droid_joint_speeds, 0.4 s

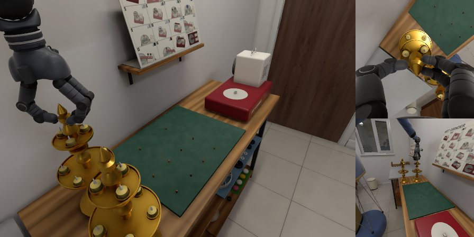R joints 130 1 -142 82 -44 46 -44, 879 21 1110, 0 0 -100, -82 -58 1, 29, tips 0 -27 158, 15 25 160, -15 25 160. Torso joints 685. Base. Camera 421 186 1373, 47 -67 -57, -84 -55 -5

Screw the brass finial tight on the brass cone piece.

[0.09, -0.08, -0.18, 0.04, 0.29, 0.07, -1.69, 0.81, 0.000, 0.000, 0.000, 0.000, 0.000, 0.000, 0.000, 0.000, 0.000, -0.003, 0.000, 0.000, 0.000]
